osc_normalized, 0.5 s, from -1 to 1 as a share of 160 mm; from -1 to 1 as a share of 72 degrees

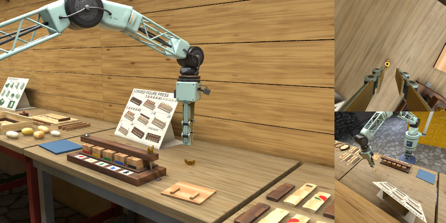R 1033 -232 958, -3 1 -100, -91 -42 2, 35. Base. Camera -4 -1063 1306, 73 66 -17, 67 -74 -1

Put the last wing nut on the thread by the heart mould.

[0.064, -0.004, -0.324, 0.002, -0.002, -0.044, 0.60, 0.000, 0.000, 0.000]
